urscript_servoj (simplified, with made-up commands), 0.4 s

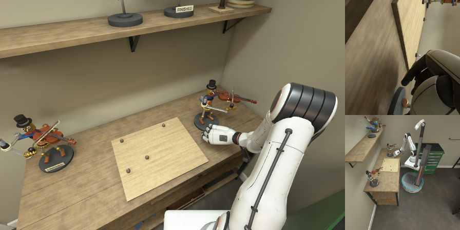R joints 31 41 117 70 71 119, 635 -87 28, 81 6 -58, -7 100 0, 48, tips 22 19 176, 22 114 177, 9 62 105, -14 57 94, -31 56 85. Torso joints 534. Base. Head 0 45. Camera 23 155 803, 71 0 -71, 0 -100 0
servoj([0.5445, 0.7214, 2.0348, 1.2213, 1.2373, 2.0722])
rq_move(166)
set_thumb([0.022, 0.019, 0.176])
set_index([0.022, 0.114, 0.177])
set_middle([0.009, 0.062, 0.105])
set_ring([-0.014, 0.057, 0.094])
set_little([-0.031, 0.056, 0.085])
set_torso([0.534])
set_base([0.000, 0.000, 0.0000])
set_head([-0.0010, 0.7866])

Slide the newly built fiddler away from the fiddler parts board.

servoj([0.5244, 0.7597, 1.9911, 1.2418, 1.2276, 2.0793])
rq_move(161)
set_thumb([0.021, 0.017, 0.177])
set_index([0.022, 0.116, 0.178])
set_middle([0.008, 0.062, 0.105])
set_ring([-0.014, 0.057, 0.093])
set_little([-0.030, 0.056, 0.084])
